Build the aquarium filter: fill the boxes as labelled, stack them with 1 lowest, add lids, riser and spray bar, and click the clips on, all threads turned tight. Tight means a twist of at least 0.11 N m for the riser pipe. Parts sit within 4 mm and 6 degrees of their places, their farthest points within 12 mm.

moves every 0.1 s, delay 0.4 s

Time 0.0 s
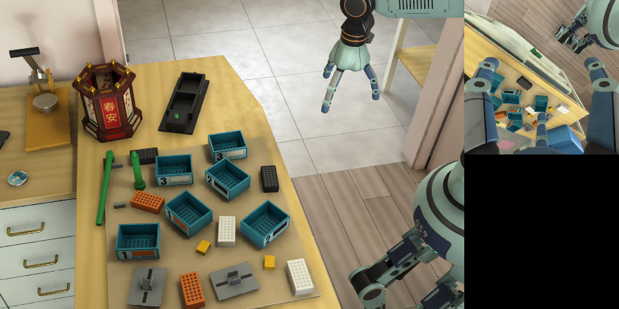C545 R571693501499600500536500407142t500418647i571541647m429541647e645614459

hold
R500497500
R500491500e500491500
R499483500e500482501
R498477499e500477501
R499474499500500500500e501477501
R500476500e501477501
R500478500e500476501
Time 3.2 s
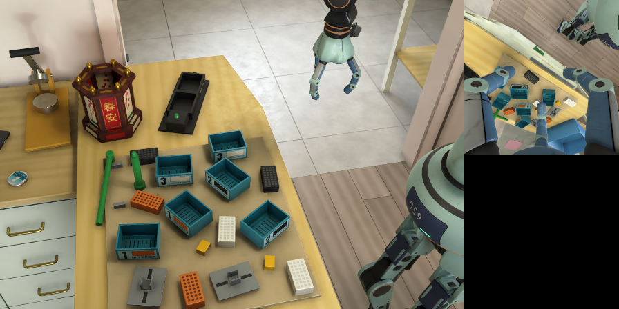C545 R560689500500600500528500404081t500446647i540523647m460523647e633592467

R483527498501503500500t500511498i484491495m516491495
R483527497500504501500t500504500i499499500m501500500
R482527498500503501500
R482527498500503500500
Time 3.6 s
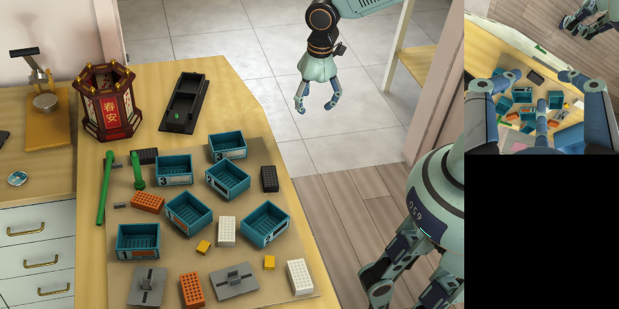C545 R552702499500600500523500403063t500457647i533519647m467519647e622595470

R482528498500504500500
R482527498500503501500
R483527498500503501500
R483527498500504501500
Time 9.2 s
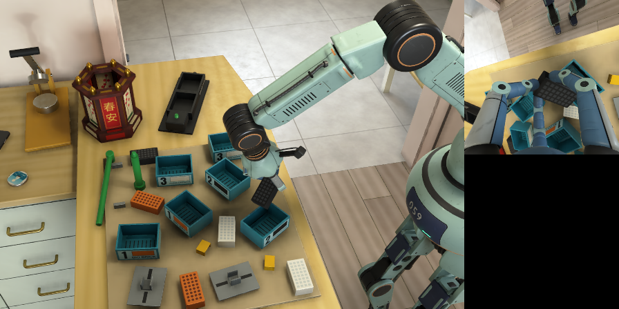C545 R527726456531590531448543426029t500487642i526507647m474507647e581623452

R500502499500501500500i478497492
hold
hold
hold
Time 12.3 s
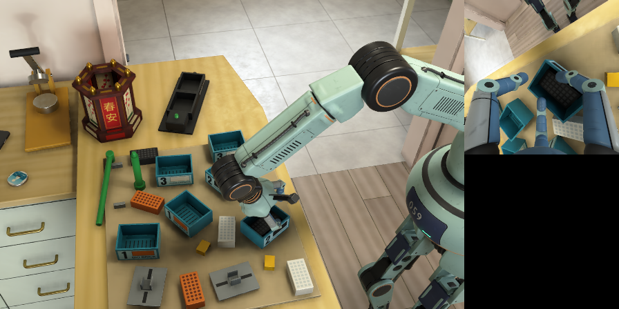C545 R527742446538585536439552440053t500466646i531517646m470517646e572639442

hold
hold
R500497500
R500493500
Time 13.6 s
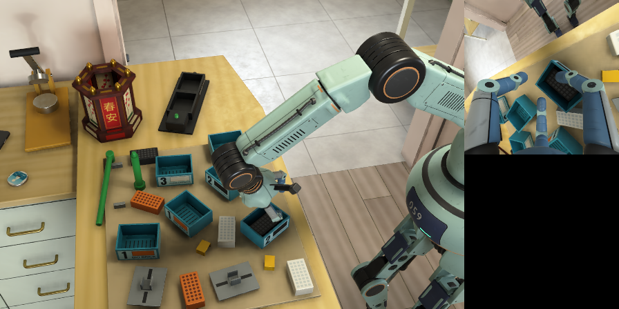C545 R527733446538585536439552440053t500465647i530517646m470517646e574634443

B508490496
B514483493
B520476490
B524471488
B526468486
B527467486
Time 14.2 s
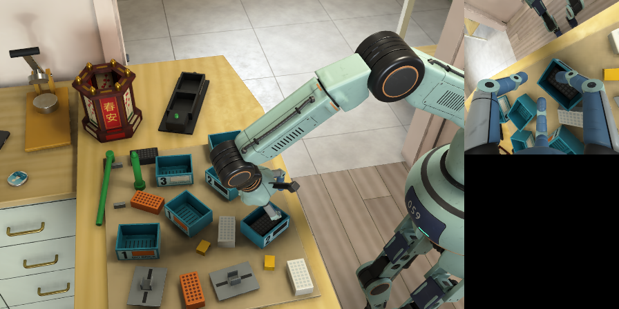C545 R526733448538585536439552440053t500465647i530517646m470517646e572634445

B527467486
B525469487
B522473488
B518477490
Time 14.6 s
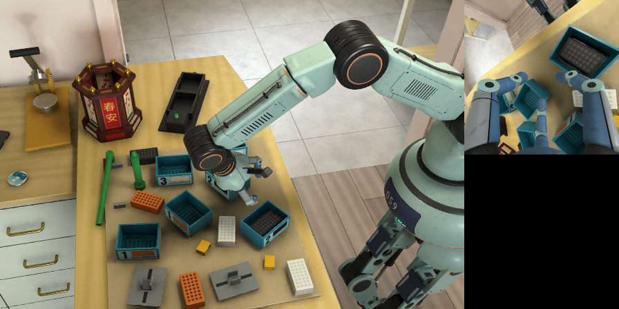C545 R511733460539585534437552442053t500465647i530517646m470517646e558634455

B513484493
B508491496
hold
B500500500
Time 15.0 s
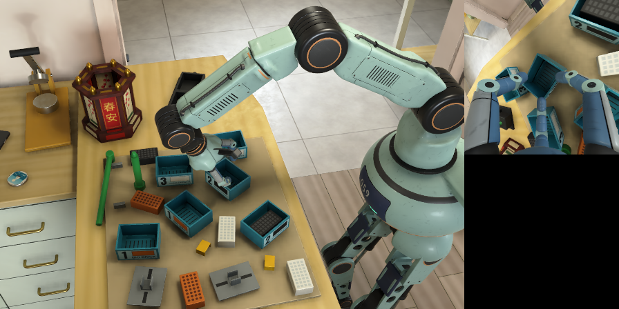C545 R495733475541585533435552445053t500465647i530517646m470517646e542634468

B500499500
B502498499
B503497499
B503496498
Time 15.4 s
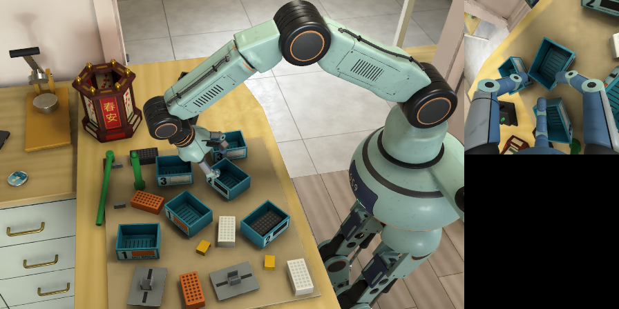C545 R490734480541585532434552446053t500465647i530517646m470517646e537634472

B504495498
B505494498
B505494498
B505494497
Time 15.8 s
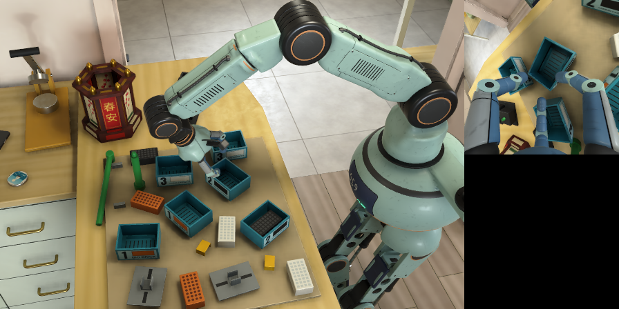C545 R490733481541585532434552446053t500465647i530517646m470517646e536634473

B505494497
B506493497
B506492497
B506492497
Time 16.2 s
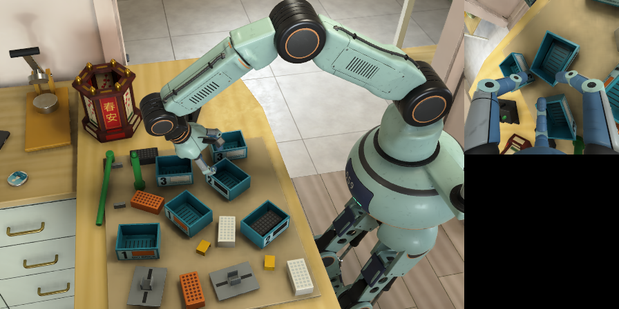C545 R487733483541585532434552447053t500465647i530517646m470517646e534634475

B507492496
B507492496
B507492496
B507492497
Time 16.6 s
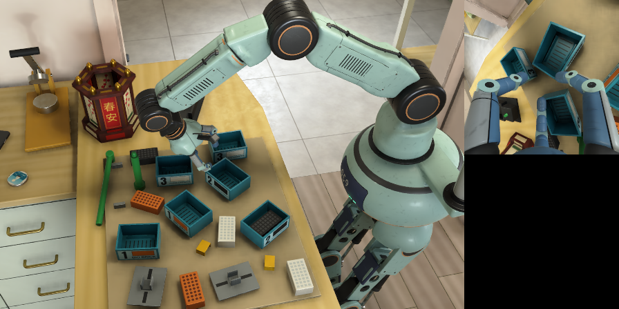C545 R484733486542585532433552447053t500465647i530517646m470517646e531634478

B507492497
B506492497
B506492497
B506493497
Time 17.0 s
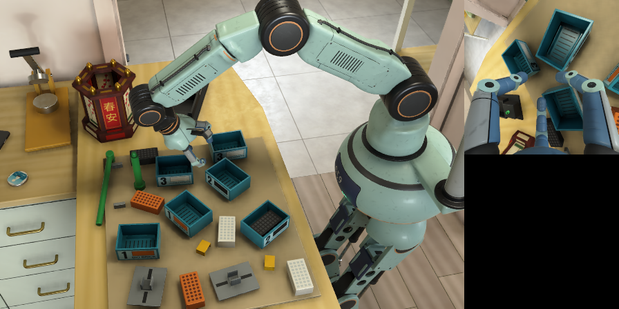C545 R480733491542585531432552448053t500465647i530517646m470517646e527634482

B506493497
B505494497
B505494497
B504495498
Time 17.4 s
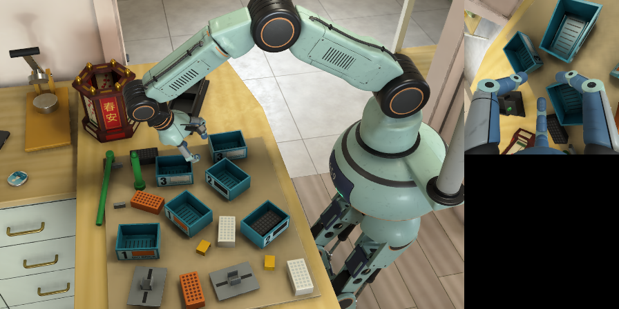C545 R477733494542585531432552449053t500465647i530517646m470517646e523634485

B504495498
B503496498
B503497498
B502498499
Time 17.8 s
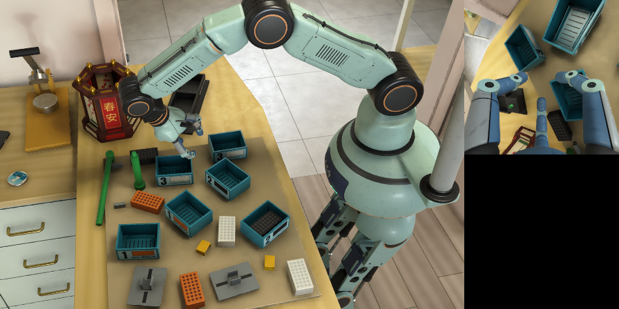C545 R474733498543585530431552449053t500465647i530517646m470517646e520634488

B501498500
hold
hold
hold
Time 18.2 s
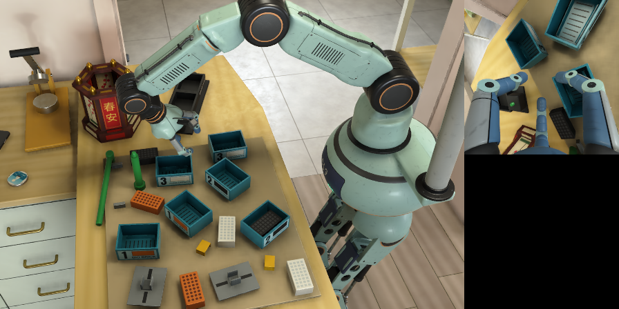C545 R472733500543585530431552450053t500465647i530517646m470517646e518634490

B501499499
hold
B502498499
hold
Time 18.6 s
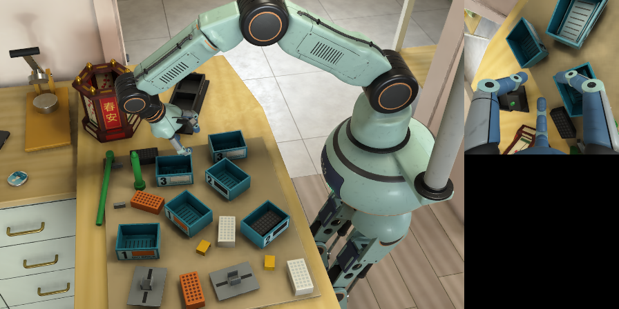C545 R471733500543585530431552450053t500465647i530517646m470517646e518634490

B502498499
B502497499
B503497499
B503497499
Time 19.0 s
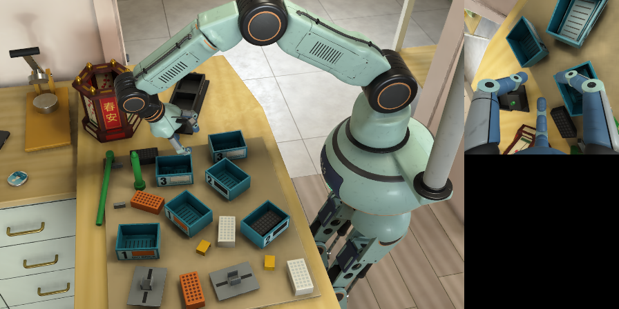C545 R471733501543585530431552450053t500465647i530517646m470517646e517634491

B503497498
B503496498
B503496498
B503496499
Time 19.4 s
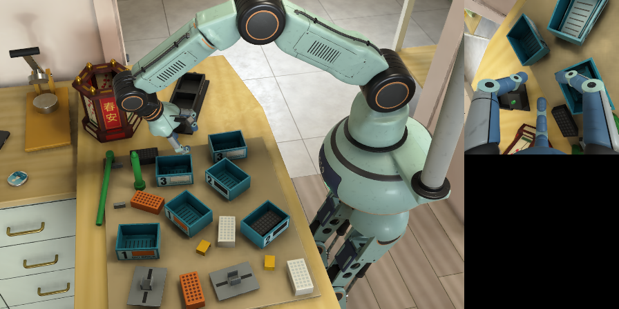C545 R470733502543585530431552450053t500465647i530517646m470517646e516634492

B503496499
B503496498
B503496498
B504496498
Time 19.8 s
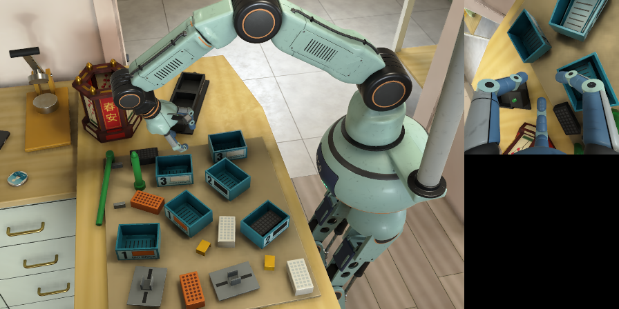C545 R468733504543585530431552450053t500465647i530517646m470517646e514634494

B504496498
B503496498
B503496499
B503497499
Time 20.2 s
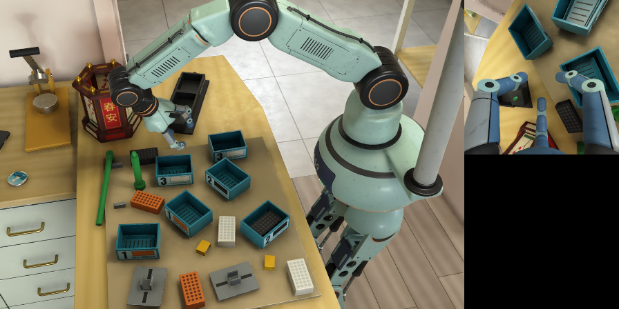C545 R466733506543585529430552451053t500465647i530517646m470517646e512634496

B503497499
B502497498
B502497498
B502497499
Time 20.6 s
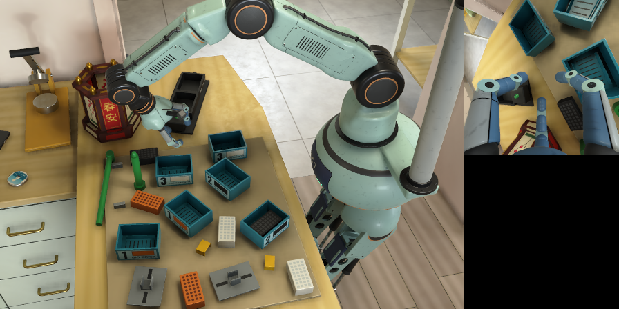C545 R465733508543585529430552451053t500465647i530517646m470517646e510634497

B502498500
B502498499
hold
B501499499
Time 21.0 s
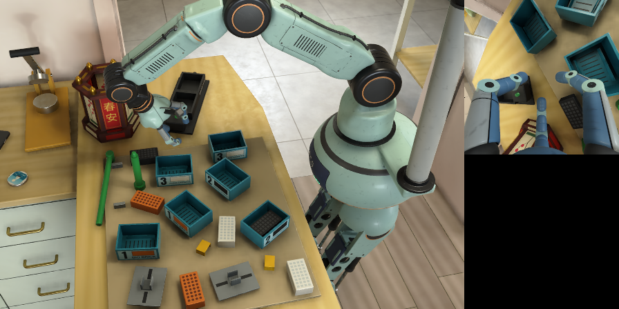C545 R463733510544585529430552451053t500465647i530517646m470517646e509634499

hold
hold
hold
R498496496499500501500
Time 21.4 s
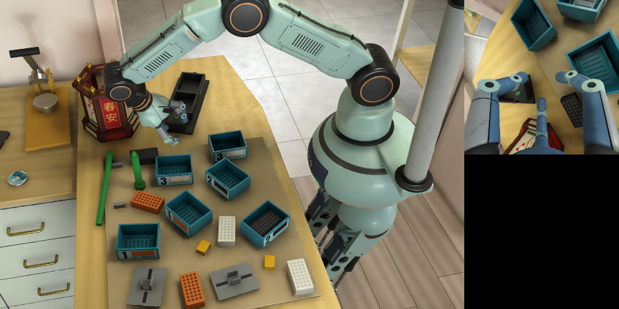C545 R462733511544585529430552452053t500465647i530517646m470517646e508634500

R496492491498500503500
R492485483496499505500
R487477475495498507500
R482471465493498510500
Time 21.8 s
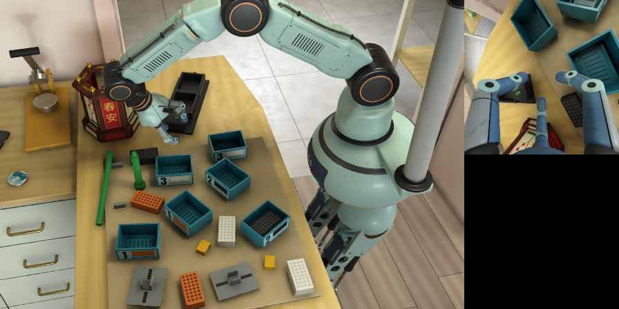C545 R462733511543585529430552452053t500465647i530517646m470517646e508634500

R479468458491498512500
R478470454489498513500
R477477452489497514500
R475489451489497515500
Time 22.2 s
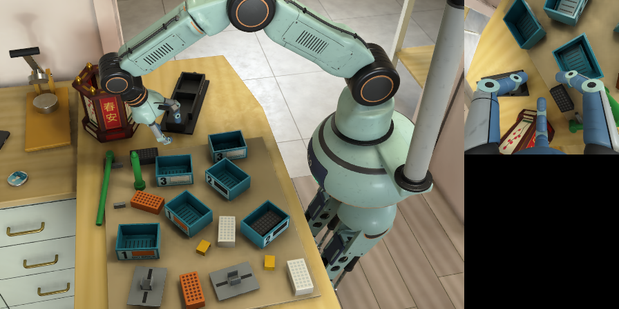C545 R457725502535591524426543447053t500465647i530517646m470517646e511630498

R478505454490497513500
R482525464492498511500
R488542476495499508500
R493547487497499504500
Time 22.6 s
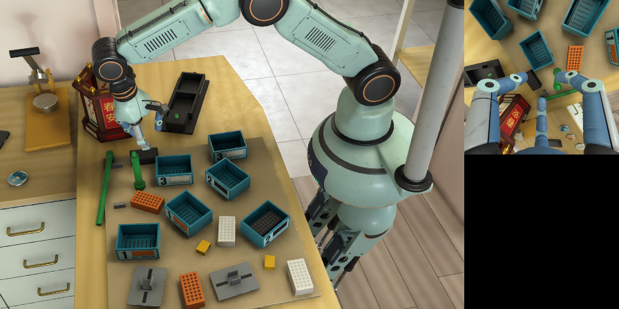C545 R447714481515598511423518439053t500465647i530517646m470517646e517624493

R497542495498500502500
R499529500
R501519501
R501509501
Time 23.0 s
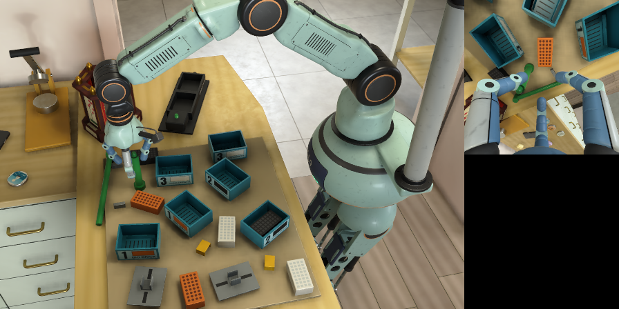C545 R440726467501600501423502436053t500465647i530517646m470517646e515627488

hold
R500500500
hold
hold
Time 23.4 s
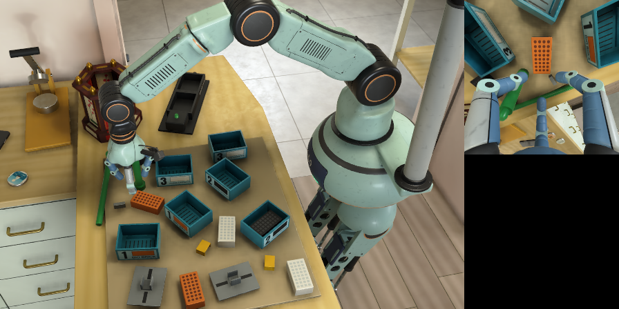C545 R439738466500600500423500437053t500465647i530517646m470517646e512632487

R499505500
R498511501
R498518501
R498523500
R498525500
R499523500
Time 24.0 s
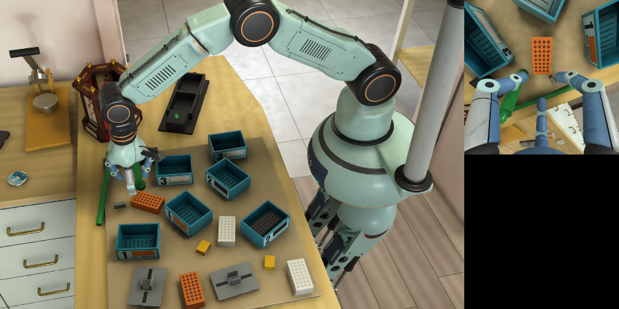C545 R439738466500600500423500437053t500465647i530517646m470517646e511633487

R500517500
R500510500
R500505500
hold
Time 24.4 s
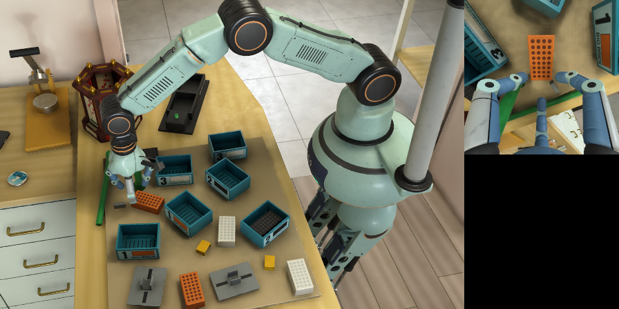C545 R438748466500600500423500437053t500465647i530517646m470517646e508638486

hold
Rt500506500i495498500m505497500
Rt500512500i490494500m510494500
Rt500512500i490494500m510494500
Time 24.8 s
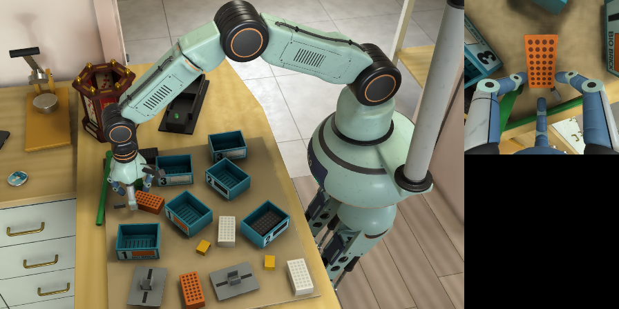C545 R438753466500600500423500437053t500465647i530517646m470517646e506641486

Rt500499499i501500499m510494500
Rt500505498i495496498m502499499
Rt500510496i489491495m506497497
Rt500516495i483488493m510494494
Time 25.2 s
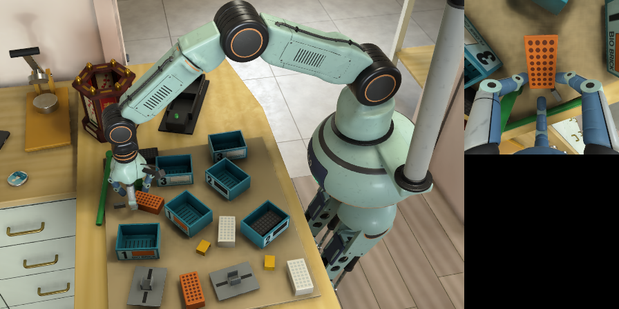C545 R438753466500600500423500437046t500469647i527516647m474515647e506641486

Rt500517494i481486492m512493493
Ri483484492m508495495
Ri485482492m503498498
Ri487481493m503499499
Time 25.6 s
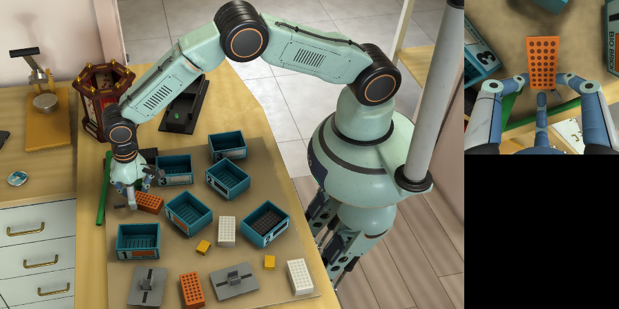C545 R438753466500600500423500437038t500471647i526518647m482510645e506641486

hold
hold
R500494500i487480492m504499498
R500486500500499500500
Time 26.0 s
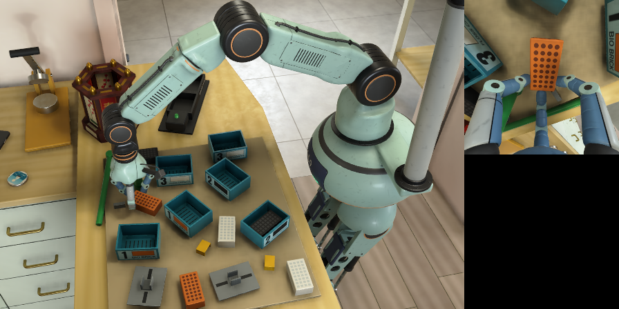C545 R438753466500600500423500437031t500473647i523520646m489506641e506641486

R501474497500498502500
R502464491500497504500i487479492m502500499
R504456478500494510500
R506456466500490517500
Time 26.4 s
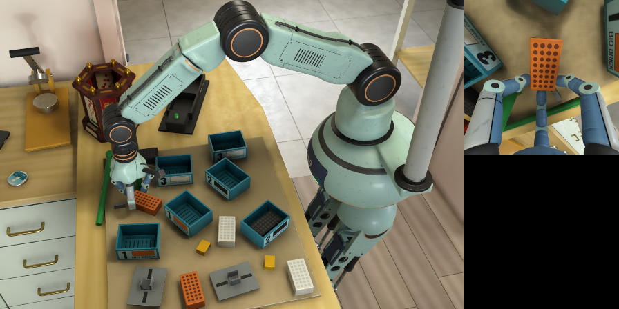C545 R438752466500600500423500437031t500473647i523519647m489506642e507641486

R507465459502487521500
R507479459503487521500i487479491
R505487460503488520500
R505491462503489519500
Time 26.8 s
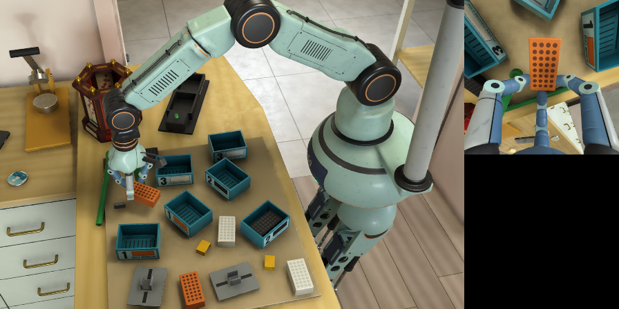C545 R438738462492600500426494433030t500473647i524519647m490506641e514630485

R506496463504489519500i487478491m501501500
R506501467504491517500
R503506477503494511500
R501509489501497506500i485480491m502497498
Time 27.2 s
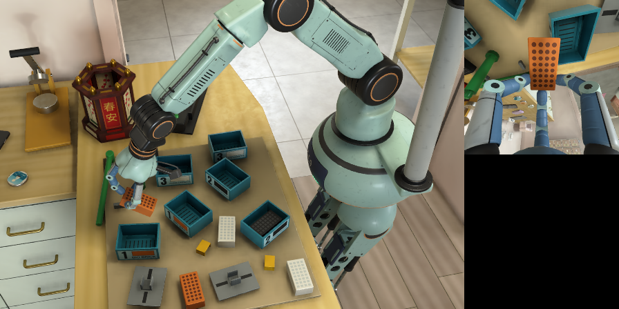C545 R440727444462592499445476420031t500473647i525518647m490507641e527619478

R500507497
Rm501499499
hold
hold
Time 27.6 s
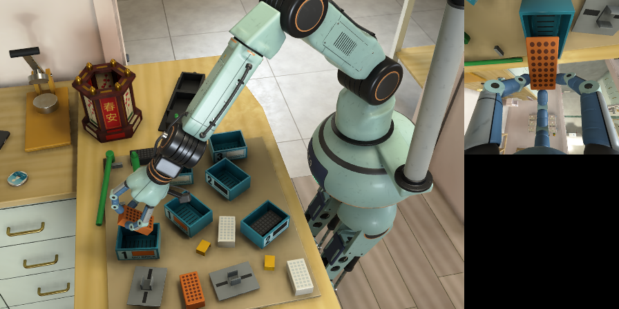C545 R442726430442581497463470412031t500473647i526517647m491508641e531619471

hold
R500504501500500499500
R501509500499500498500
R501516500499501498500i485479491m501501500
R501520500
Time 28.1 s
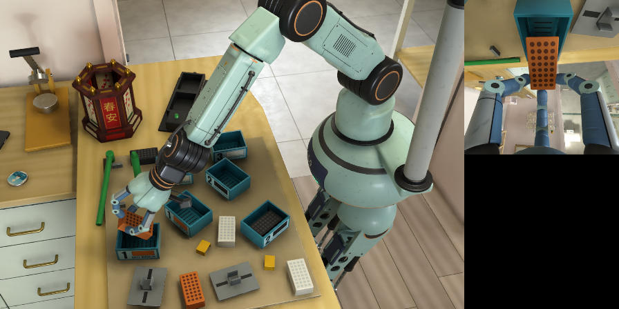C545 R442728429440580497464470412031t500472647i526517647m491506640e530619470

R500520500
R500519500
R500514500
R501509500
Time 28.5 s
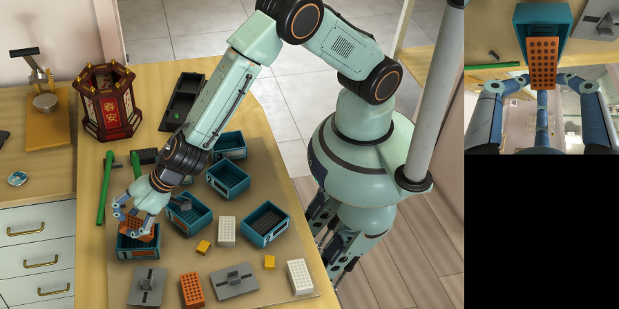C545 R443732429442581497463470412031t500472647i526517647m491507640e529621469

R501504500
hold
R500501500
hold
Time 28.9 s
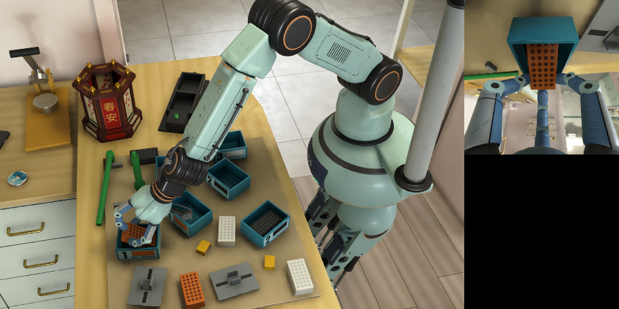C545 R442740429442581497463470412031t500472647i526517647m491507641e526626467

hold
hold
Rt500508498i491491497
Rt500499500i499500500
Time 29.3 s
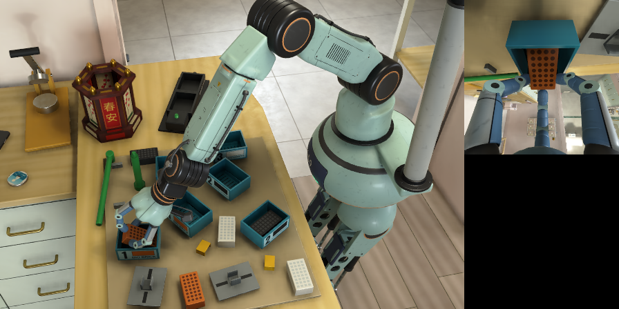C545 R443741429442581497463470412031t500472647i526517647m491508641e525626467

Rt500498500i502501500m498501500
Rt500496500i504501500m496502501
Rt500494499i506502499m487507503
Ri506501499m485507504
Rt500498499i501499499m486506504
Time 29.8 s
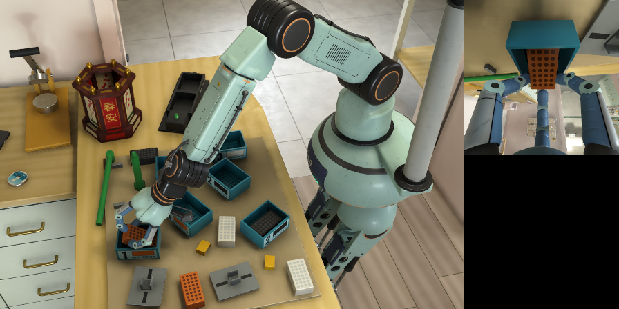C545 R443741429442581497463470412032t500471647i526518647m491508641e525626467

Ri498498500m490504503
hold
Ri498498500m496502501
R500499500
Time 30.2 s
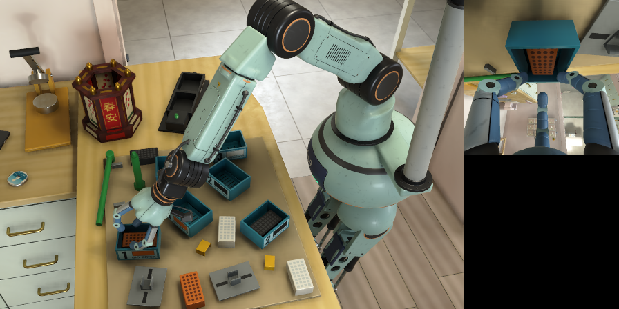C545 R443741429442581497463470412047t500465647i532520647m481513643e525626467

R500497500
R500497500
R500498500
hold
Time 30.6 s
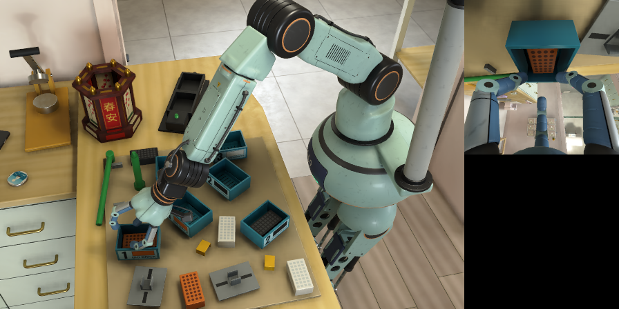C545 R443741429442581497463470412052t500465646i530518647m471517646e525626467

hold
hold
R501495500
R503490499501498498500
R512488493505493494500
